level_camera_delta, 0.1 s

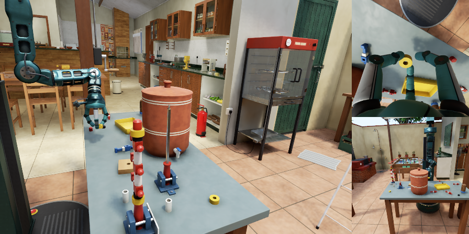R -379 357 967, 0 100 1, -35 -1 94, 30, tips 0 -25 152, 18 10 151, -21 12 152. Base. Camera 456, 1 30 95, 100 -4 0

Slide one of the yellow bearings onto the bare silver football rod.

R526473456499503500483t500505499i497499499m507496498
